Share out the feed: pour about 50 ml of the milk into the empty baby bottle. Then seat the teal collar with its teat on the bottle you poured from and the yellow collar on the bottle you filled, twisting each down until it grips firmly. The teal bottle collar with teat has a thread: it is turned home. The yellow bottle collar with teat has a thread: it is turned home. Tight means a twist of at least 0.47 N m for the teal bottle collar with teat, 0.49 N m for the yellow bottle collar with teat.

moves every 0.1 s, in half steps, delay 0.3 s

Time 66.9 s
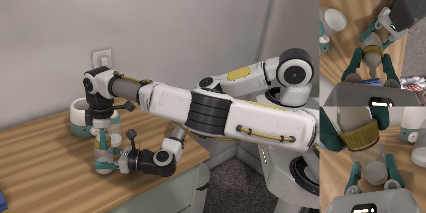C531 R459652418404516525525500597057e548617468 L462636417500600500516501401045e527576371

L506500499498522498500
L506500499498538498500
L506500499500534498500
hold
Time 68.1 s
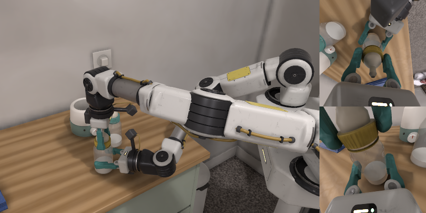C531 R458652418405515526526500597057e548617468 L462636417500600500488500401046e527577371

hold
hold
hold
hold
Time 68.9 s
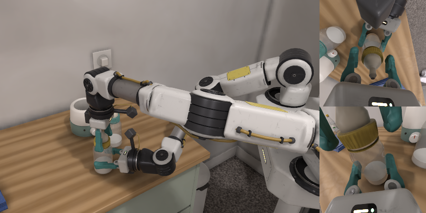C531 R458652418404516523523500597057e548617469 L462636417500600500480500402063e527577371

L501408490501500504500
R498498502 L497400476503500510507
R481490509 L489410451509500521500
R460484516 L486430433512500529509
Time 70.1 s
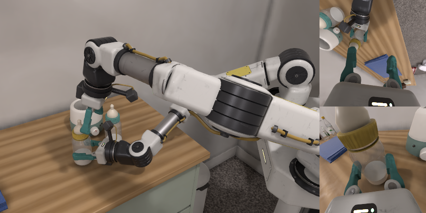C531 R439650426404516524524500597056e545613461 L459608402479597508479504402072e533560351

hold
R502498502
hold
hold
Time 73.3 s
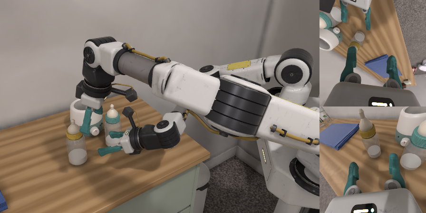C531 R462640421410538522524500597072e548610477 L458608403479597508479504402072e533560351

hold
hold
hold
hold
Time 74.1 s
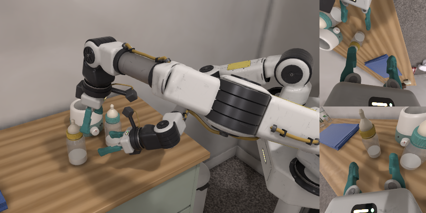C531 R462640421410538522524500597072e548610477 L458608403479597508479504402072e533560351

hold
hold
hold
hold
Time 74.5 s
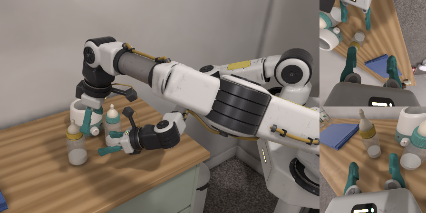C531 R462640421410538522524500597072e548610477 L458608403479597508479504402072e533560351

done
